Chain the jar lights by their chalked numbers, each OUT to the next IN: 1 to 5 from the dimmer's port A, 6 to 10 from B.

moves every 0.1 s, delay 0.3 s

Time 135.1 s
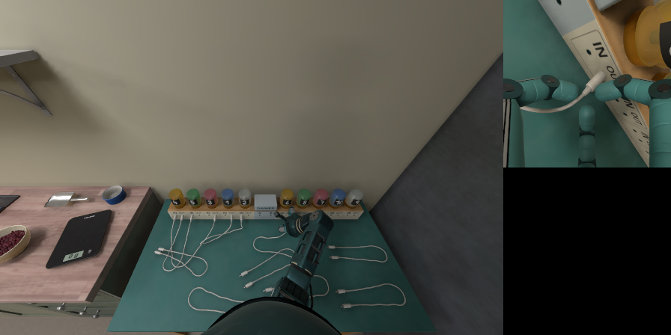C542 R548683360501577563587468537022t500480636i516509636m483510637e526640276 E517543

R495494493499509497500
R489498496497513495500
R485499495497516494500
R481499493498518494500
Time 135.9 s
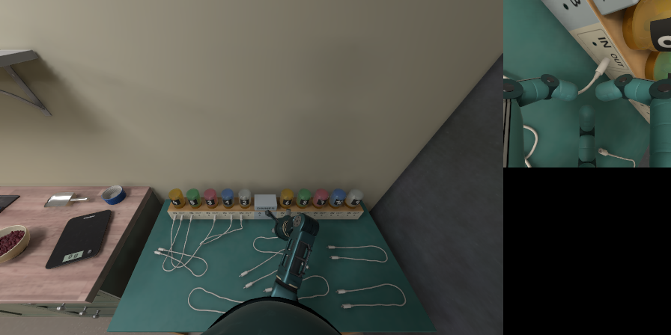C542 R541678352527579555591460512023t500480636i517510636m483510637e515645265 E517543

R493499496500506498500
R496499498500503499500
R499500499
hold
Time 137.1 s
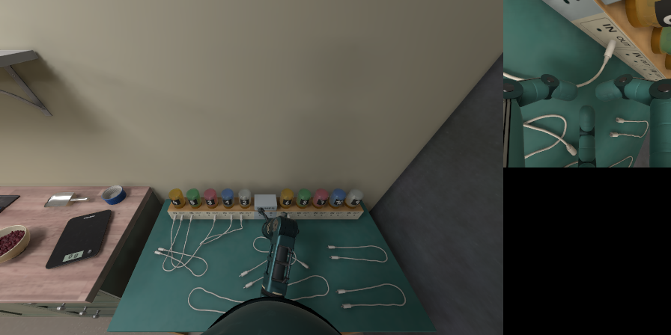C542 R537677348544578544589457486023t500480636i517510636m483510637e510647260 E517543

R506502490501520501500
R506501489501520501500
R506501489501520501500
R506502489501520501500
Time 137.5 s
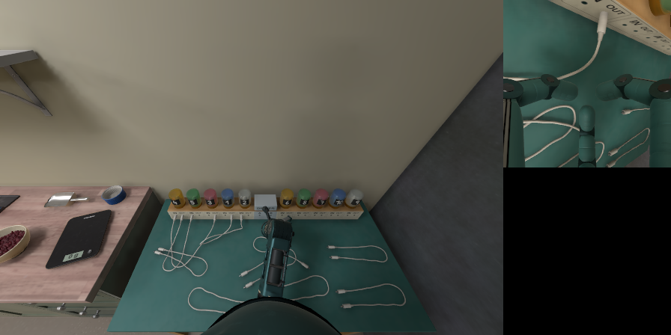C542 R540678343554578531582458461023t500480636i517510636m483510637e509647258 E517543

R506502489502520500500
R506503489502519500500
R506503489502519501500
R506503489501520501500
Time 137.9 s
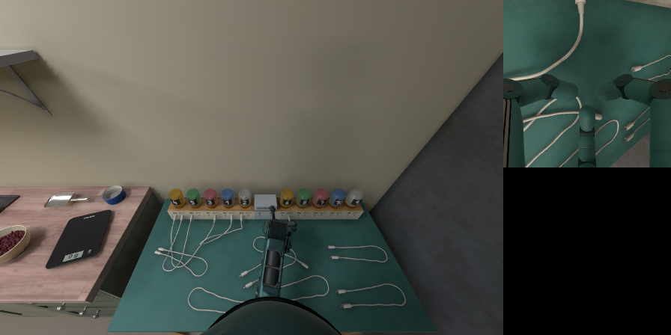C542 R543678338560578516568460439023t500480636i517510636m483510637e508648257 E517543

R506502488501520500500
R505502489502520500500
R505504489502520500500
R505504489502520500500
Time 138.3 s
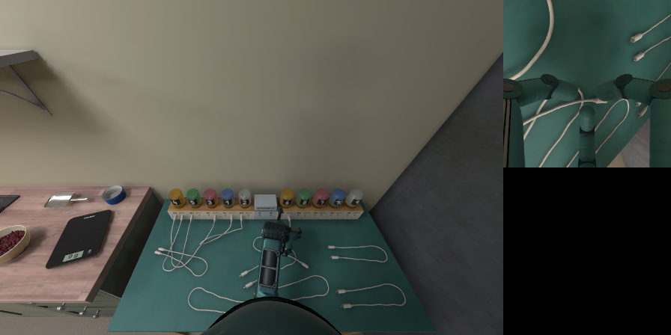C542 R546680333562579500548462421023t500480636i517510636m483510637e507648257 E517543

R506504489503520500500
R505504489503519500500
R505505489502519500500
R505505490502520500500
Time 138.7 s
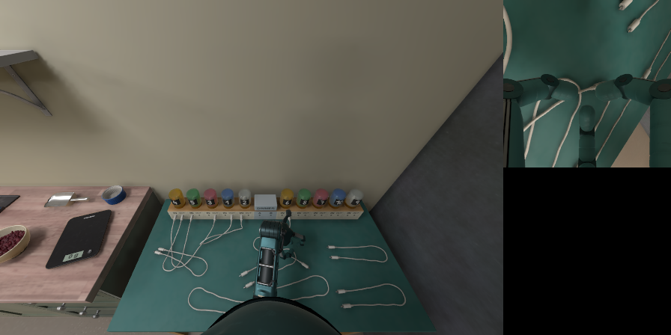C542 R548681328559579485523465409023t500480636i517510636m483510637e507647258 E517543

R505506491502520500500
R504506493502517500500
R503505495502514500500
R502504497502510500500
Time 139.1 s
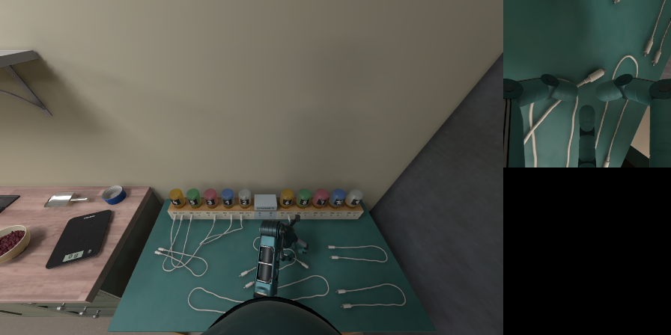C542 R550683323553580472497468405023t500480636i517510636m483510637e508647259 E517543

R501503498501507500500
R501501499
hold
hold
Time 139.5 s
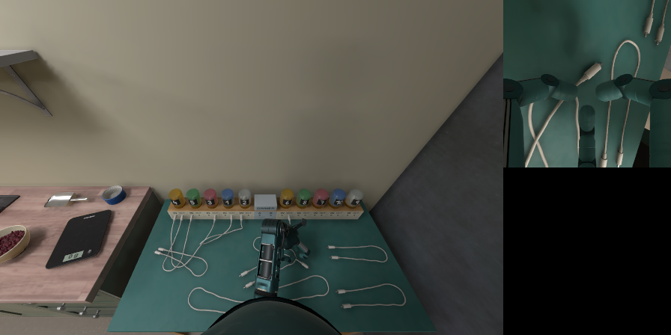C542 R550685321548581465482471406023t500480636i517510636m483510637e508647261 E517543

hold
R507506494500500500500
R514513489
R515516488500501500500
R512514492
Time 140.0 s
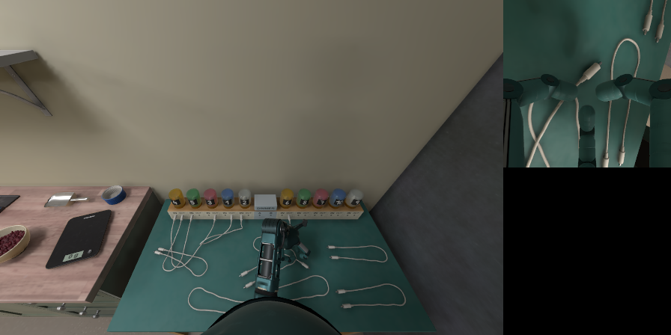C542 R551685321547581465481471406023t500480636i517510636m483510637e508647261 E517543

R507513495
R503511498
R501510500
R500509500
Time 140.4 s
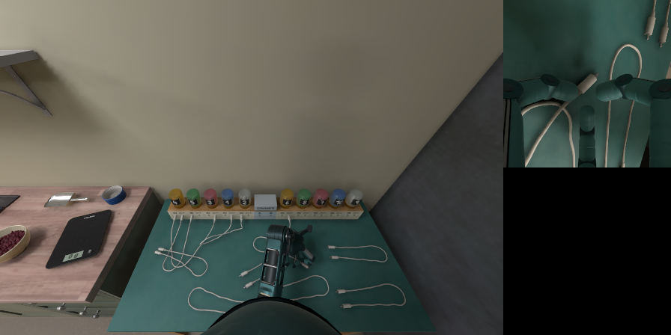C542 R556692317547581464480471407023t500480636i517510636m483510637e509647257 E517543

R500506500
R500505500t500505500i496498500m504498500
hold
Rt500505501i496497500
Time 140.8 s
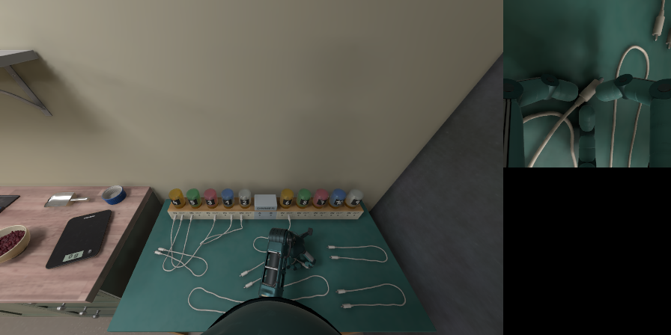C542 R557695317547581465480471406022t500480636i517510636m484509636e509648258 E517543

Rt500504501i496497500m503498501
Rt500504500i496497500m503498501
Rt500505500i495497500m503498501
Rt500505500i495497500m503498501
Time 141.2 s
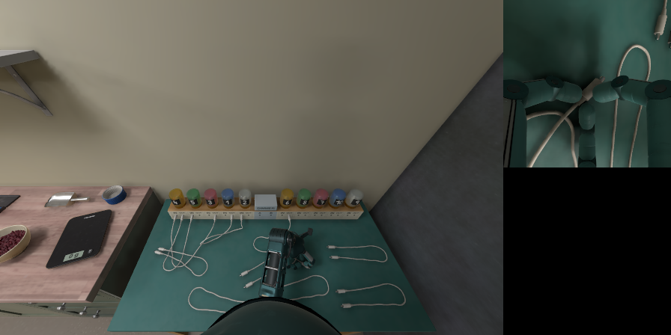C542 R557695317547581465480471406013t500486637i513507637m487507636e509648257 E517543

Rt500503497i495497496m504498497
R501502499
R501497499i498499497m505497495
R501490499t500503497i499500500
